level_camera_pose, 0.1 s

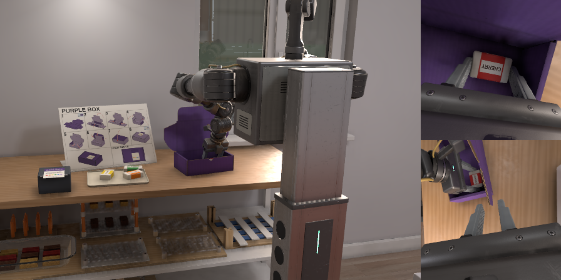R 108 441 2201, -46 86 -23, -44 1 90, 26. L 20 615 2091, -19 91 38, 90 0 44, 68. Base. Camera 647, 1 24 97, 100 -3 0
R527610800454586477456501590026 L505654773481591538590500544068 B500500500

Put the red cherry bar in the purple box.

L505655773482590538590500544087
